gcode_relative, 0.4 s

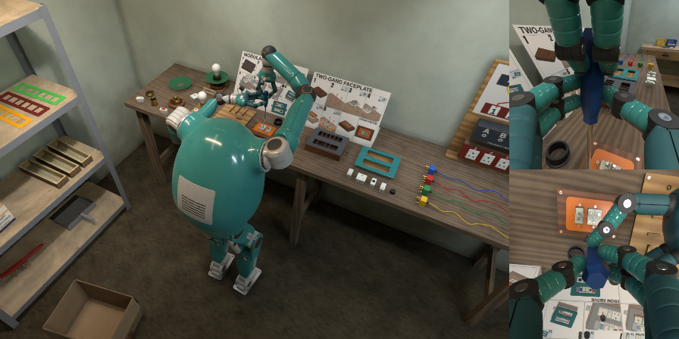R 499 60 1065, -4 3 -100, -18 98 3, 14, tips 0 -17 145, 12 12 146, -12 16 146. L 497 70 1026, 39 -92 1, -92 -40 -1, 17, tips 0 15 145, 12 -19 146, -12 -19 146. Base. Camera -874 -666 2171, 59 34 -73, 50 -87 0

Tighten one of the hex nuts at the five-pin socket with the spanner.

T1 G91 G1 X0.0 Y0.0 Z0.0 A0.0 B0.0 C0.0 S23.6
T1 M100 (thumb) 0.0 -13.9 2.5
T1 M100 (index) 0.0 9.1 1.3
T1 M100 (middle) 0.0 15.6 3.4
T2 G91 G1 X-0.1 Y-0.2 Z1.0 A0.0 B0.0 C0.0 S1.8
